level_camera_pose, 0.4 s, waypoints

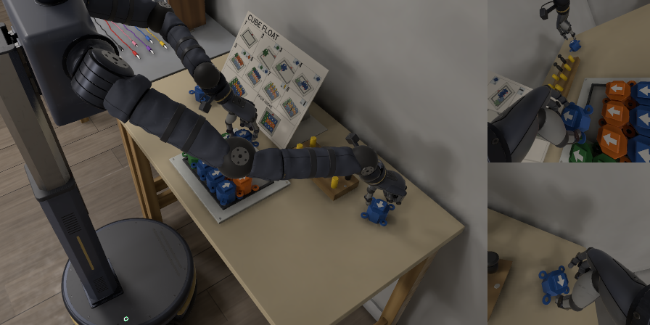R 381 1008 790, -1 100 -1, 98 1 21, 41, tips 15 8 124, 15 85 126, 6 43 74, -10 41 66, -21 39 59. L -4 972 1007, 0 100 0, -98 0 19, 33, tips 15 -14 124, 15 -79 125, 6 -44 63, -10 -43 56, -22 -42 51. Camera 1089, 0 74 68, 100 0 0
R595752447499600499598501521041t500500500i500500500m500500500r500500500l500500500 L499743502500600500402500519033t500500500i500500500m500500500r500500500l500500500

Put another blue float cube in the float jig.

R595752448500600500598500522041i500499500 L499743502500600500402500519018t501492499i501509499r500501500
